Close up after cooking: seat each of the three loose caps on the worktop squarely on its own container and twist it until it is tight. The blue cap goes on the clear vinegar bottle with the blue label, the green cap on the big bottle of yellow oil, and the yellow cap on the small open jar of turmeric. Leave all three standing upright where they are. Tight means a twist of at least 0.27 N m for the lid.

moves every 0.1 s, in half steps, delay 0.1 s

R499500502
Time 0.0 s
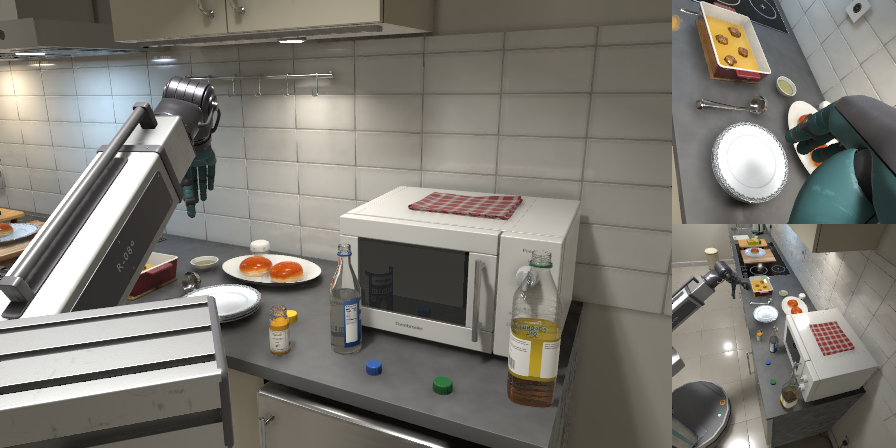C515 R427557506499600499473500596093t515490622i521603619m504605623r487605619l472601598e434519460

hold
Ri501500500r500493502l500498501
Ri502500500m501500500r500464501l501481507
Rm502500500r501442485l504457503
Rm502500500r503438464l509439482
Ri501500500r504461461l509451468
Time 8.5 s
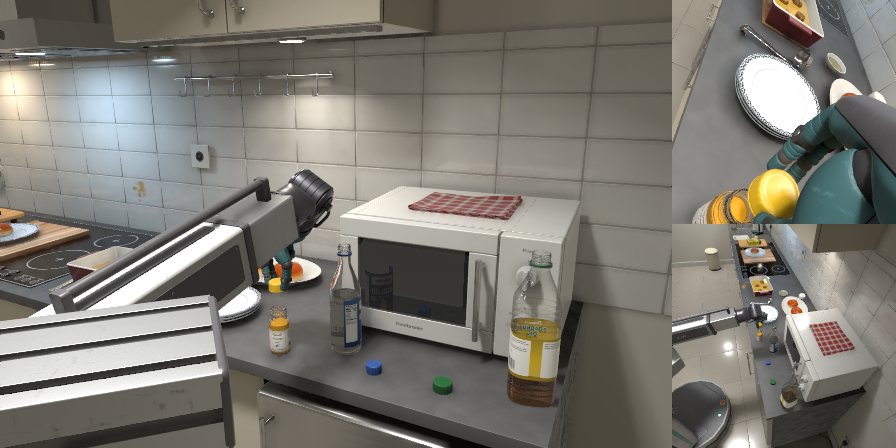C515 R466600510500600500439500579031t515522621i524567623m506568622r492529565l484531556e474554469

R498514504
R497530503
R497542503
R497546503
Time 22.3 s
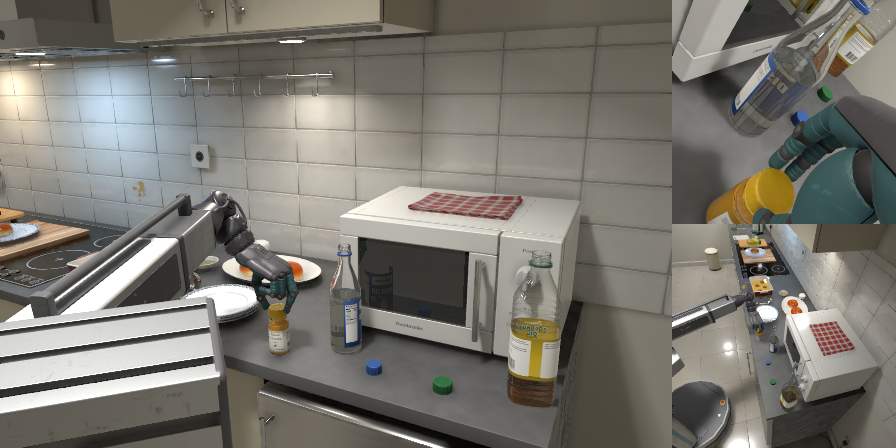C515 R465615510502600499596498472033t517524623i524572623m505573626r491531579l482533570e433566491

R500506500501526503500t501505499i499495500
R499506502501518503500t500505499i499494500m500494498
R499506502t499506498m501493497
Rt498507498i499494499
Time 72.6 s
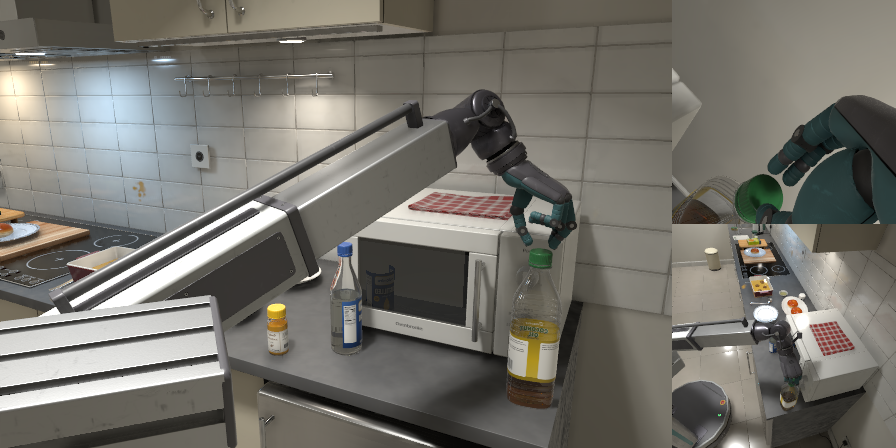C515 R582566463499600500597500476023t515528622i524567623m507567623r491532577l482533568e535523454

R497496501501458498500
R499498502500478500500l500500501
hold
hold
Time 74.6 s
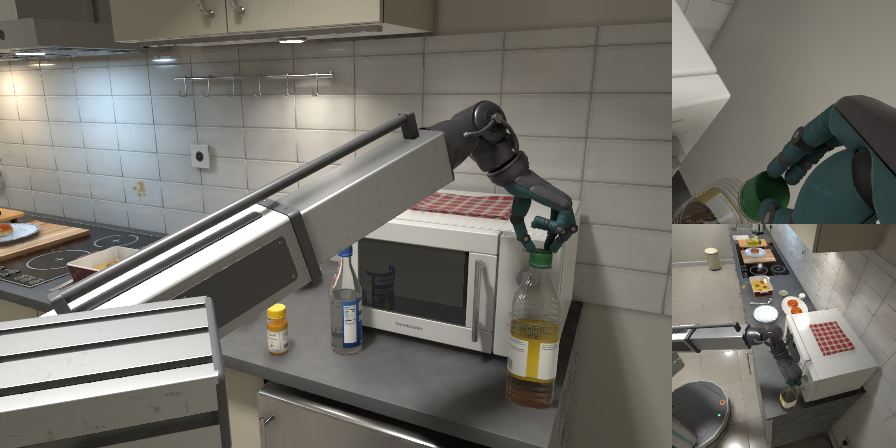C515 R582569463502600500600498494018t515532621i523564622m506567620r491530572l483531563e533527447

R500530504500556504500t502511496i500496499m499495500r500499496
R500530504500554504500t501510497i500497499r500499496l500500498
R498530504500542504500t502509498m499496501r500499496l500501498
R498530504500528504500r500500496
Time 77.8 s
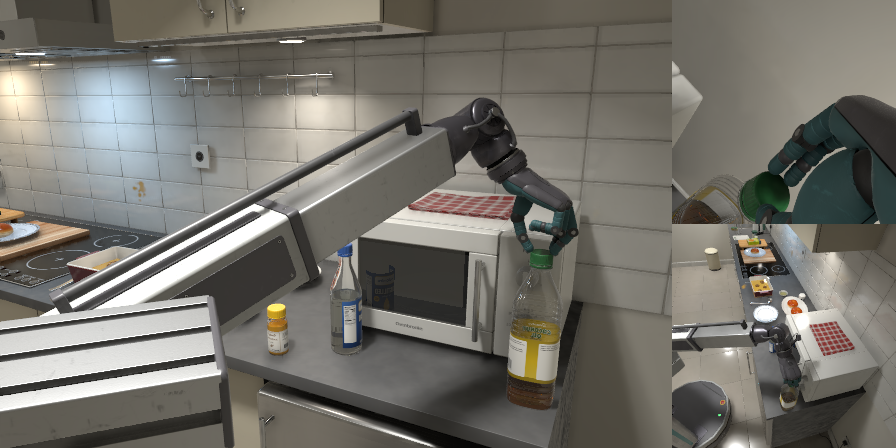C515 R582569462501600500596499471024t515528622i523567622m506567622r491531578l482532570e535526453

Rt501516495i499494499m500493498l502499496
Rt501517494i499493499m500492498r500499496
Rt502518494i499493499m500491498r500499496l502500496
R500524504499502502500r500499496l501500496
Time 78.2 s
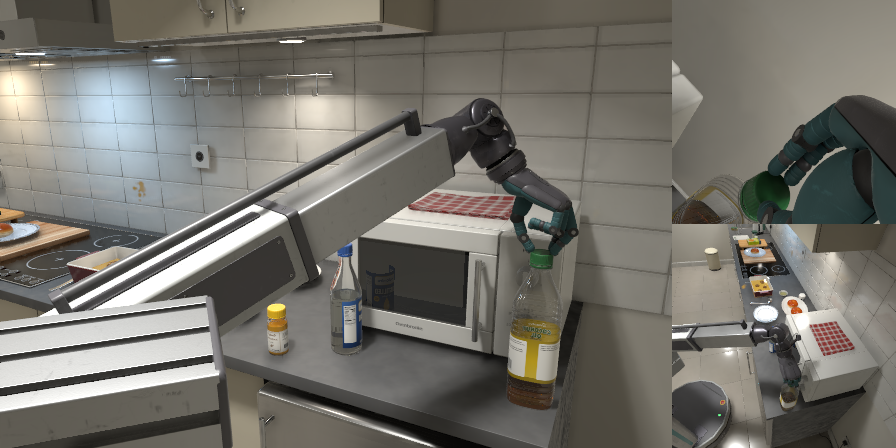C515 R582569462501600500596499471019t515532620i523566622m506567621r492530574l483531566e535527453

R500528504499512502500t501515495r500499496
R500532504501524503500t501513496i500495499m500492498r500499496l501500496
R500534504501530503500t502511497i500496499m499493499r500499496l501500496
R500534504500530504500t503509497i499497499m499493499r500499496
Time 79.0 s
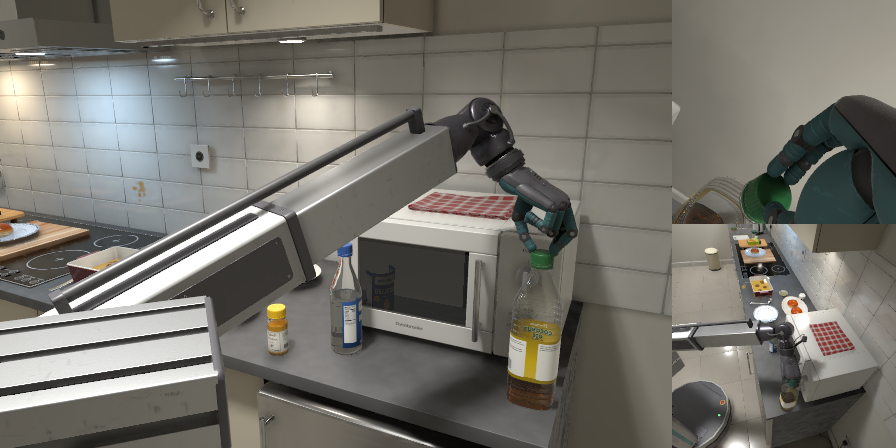C515 R583569462502600500587498450019t511532620i523564622m507567621r492528565l483531557e537527459

R498534504500502504500t505511497
R498534504500510504500t505510497m499493499r500501498
R498536504500518504500t505511497
R498536505501522503500t505514496i500496499m499491498
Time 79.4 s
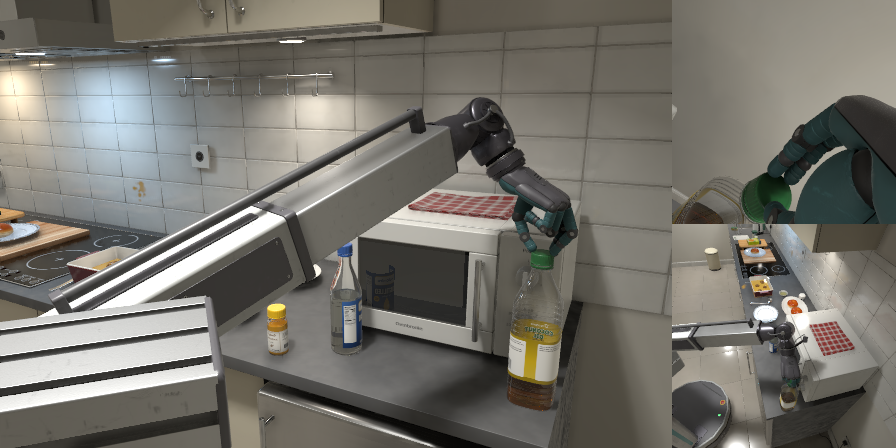C515 R583569462502600500584498447019t511532620i523564622m507567621r492528564l483531557e538527460

R498536505501522503500t506515495i500495499m499490498
R498534505500514504500t506516495m499489498
Rt507517495i499494499
hold
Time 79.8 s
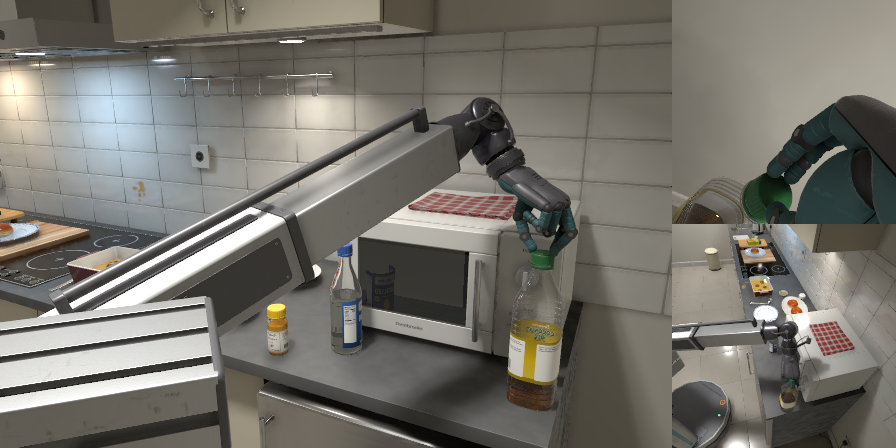C515 R583569462502600499578498437018t510533620i524563622m507568621r492529564l483531557e539527463

R498536505503502503500t507515495i499495499
Rt507513496i499496499m499490498
Rt507510497i499498499m499491499
R498536505502498505500t506508498i499499500m499493499
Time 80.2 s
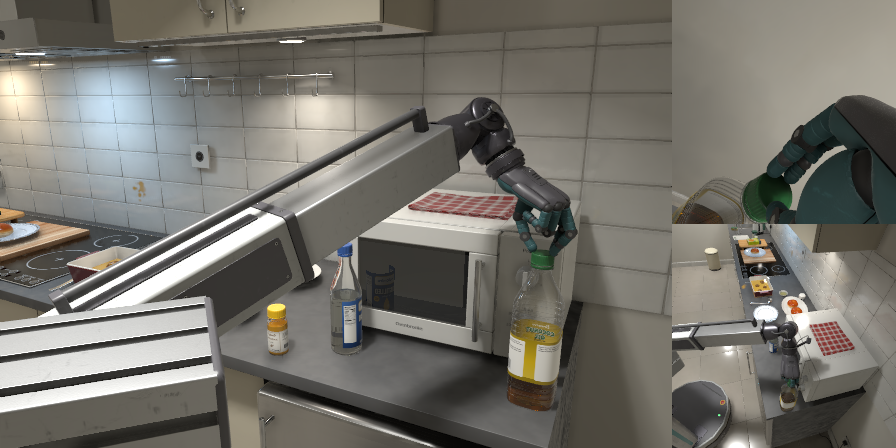C515 R583569462502600499578498437018t510533620i523564622m507568621r492529564l483531557e539527463

R498536505502486505500t506507499m499493500
R498536505500474504500t506509498m499492499
R498536505501480503500i500497499
R499536506i500497499
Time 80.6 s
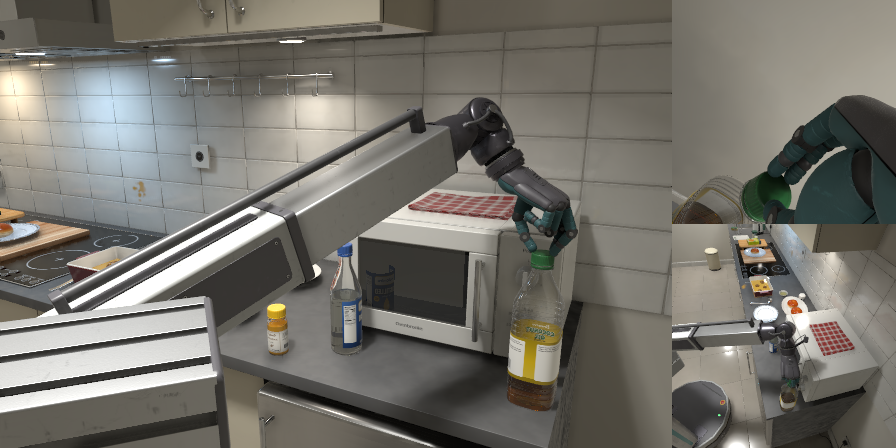C515 R582569462502600499585498447018t512533620i523565622m506568621r492529564l483531557e538527461

Rt503508498i500497499m500493499
Rt504510497m500492499
Rt504512496i499495499m500491498
R499532506502494505500t504513496m500490498
R499530506502490505500t504514495i499494499
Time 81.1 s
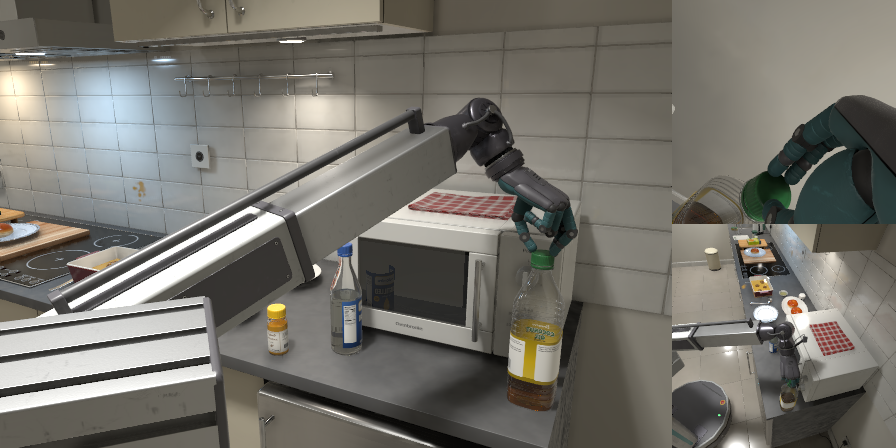C515 R582569462502600499585498448019t513533620i523565622m506568621r492529564l483531557e537527460

R499522508501490503500t504515495
R499514508501490503500t503515495
R498504505t502510497i500497499m500493499r499500502l500500502
R497496503t501500500i501502500m500499500r499500503l500500508
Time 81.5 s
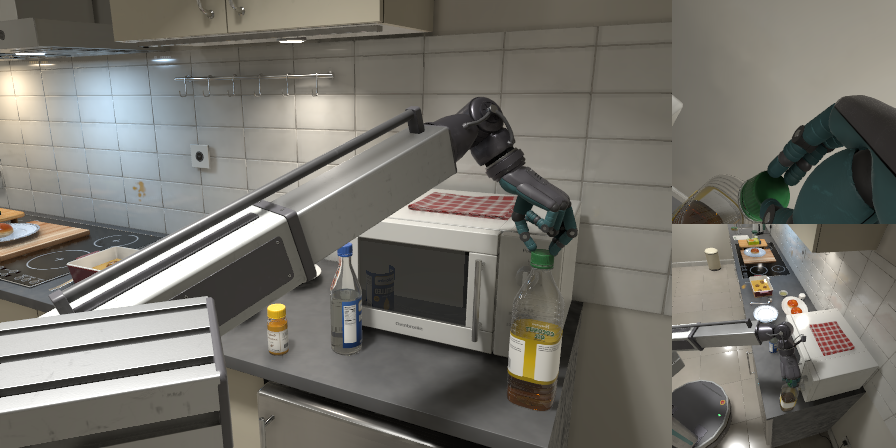C515 R582569462501600499589499454018t515532621i523564622m506567622r492529564l483531557e537526458

R497488503t500494501i501506501m500503501r499501509l500501512
R497482503t500493501
R496472500500498500500t500492501i500505501m500504501
R490460498500492500500t500496500i500502500m500502500r500501503l500501505
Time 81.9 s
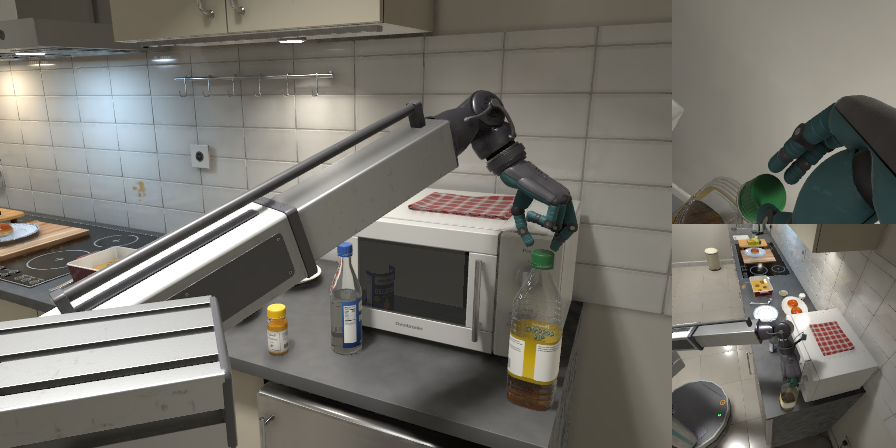C515 R582566462500600500589500454027t515527621i524569623m506569623r491530574l482531567e536524458

R478446490500472500500t500495500i500504500m500504500r500501503l500501502
R467438481500452500500t500499500i500501500m500501500r500501503l500501502
R458444475500444500500t500496500i500504500m500504500l501501502
R460456476500446500500t500498500i500502500m500502500
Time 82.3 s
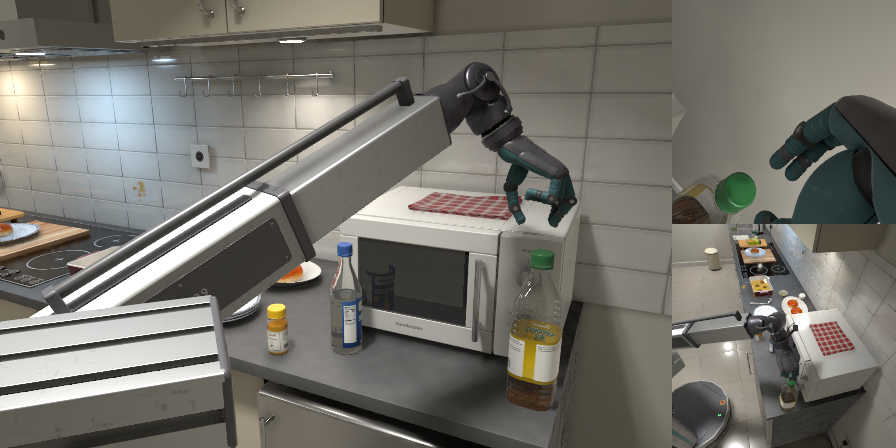C515 R577554459500600500598500478034t515523621i524572623m506572623r491531578l482532569e532515450

R470472485500458500500t500495500i500505500m500505500
R480482491500472500500t500493500i500507500m500507500
R488492497500486500500t500490500i500510500m500510500
Rt500492500m500508500
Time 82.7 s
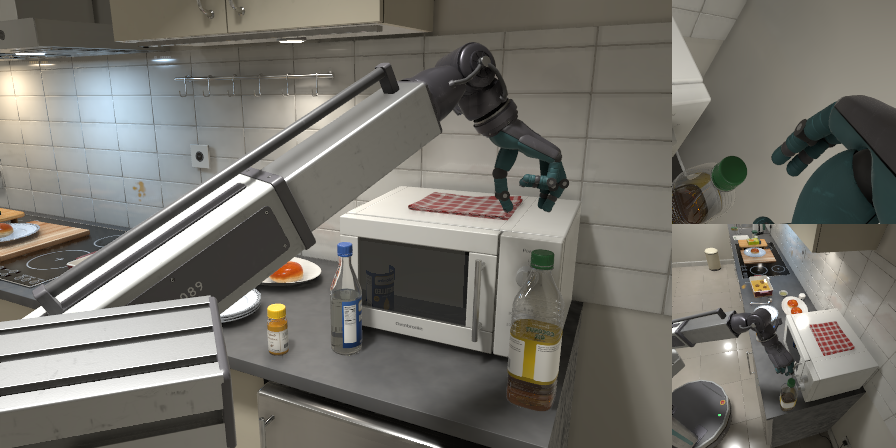C515 R572549456500600500600500506047t515517621i524579623m506579623r491531579l482532571e525509439

hold
hold
hold
hold
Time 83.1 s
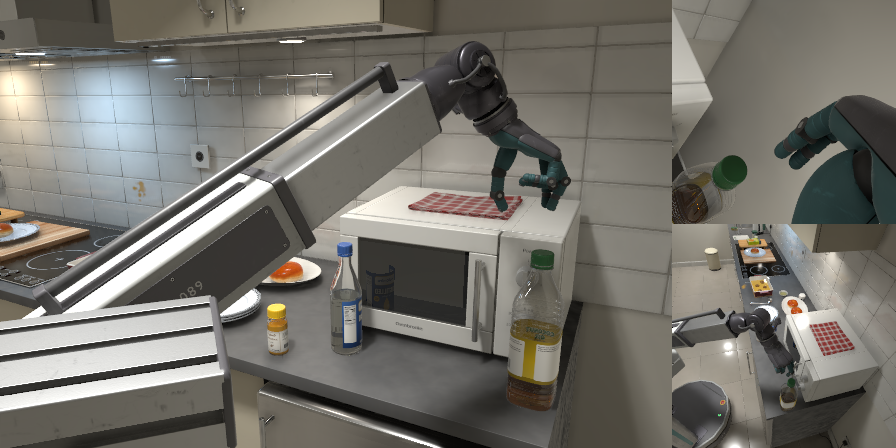C515 R572549456500600500600500506059t515511622i524585623m506585623r491531579l482532571e525509438

hold
hold
hold
hold
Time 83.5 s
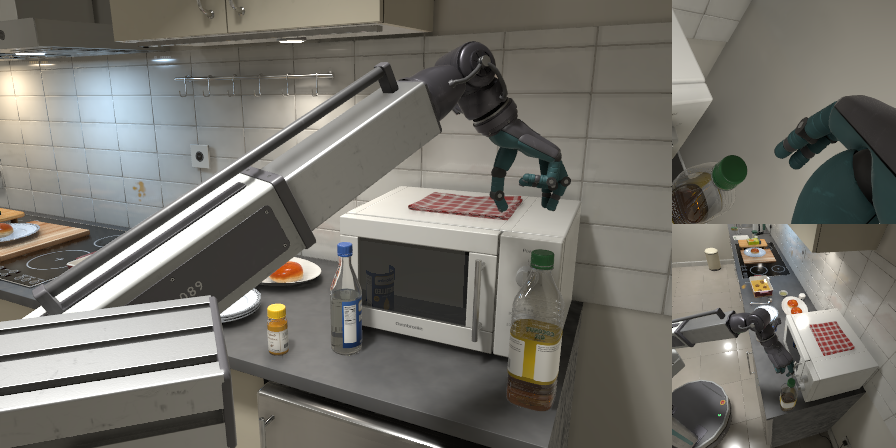C515 R572549456500600500600500506059t515511622i524585623m506585623r491531579l482532571e525509438

hold
hold
hold
hold
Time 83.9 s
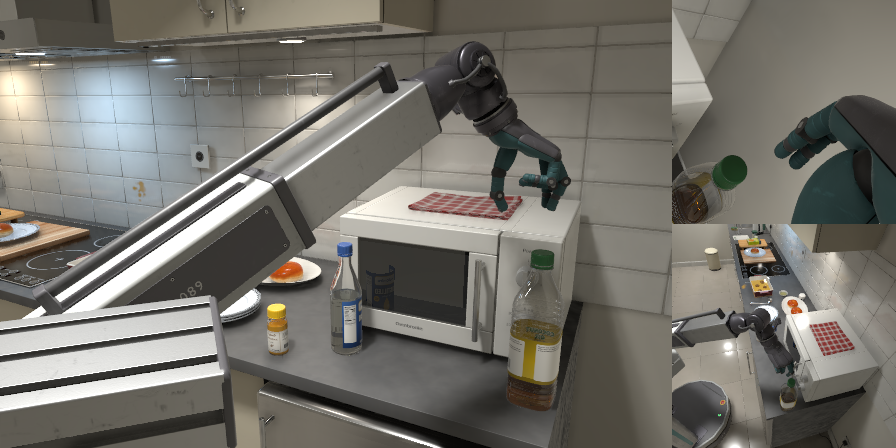C515 R572549456500600500600500506059t515511622i524585623m506585623r491531579l482532571e525509438

done
